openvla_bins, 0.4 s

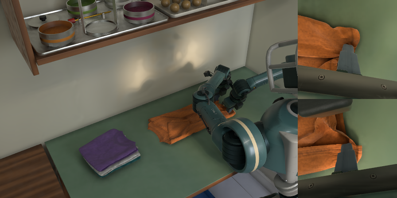R 406 55 1672, -6 51 86, 85 -42 31, 0. L 355 -2 1751, 1 61 79, 86 -41 30, 0. Base. Camera 1075, -4 -80 -59

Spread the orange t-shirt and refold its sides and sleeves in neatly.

130 127 129 128 128 128 0 130 127 129 129 129 127 0 128 128 128
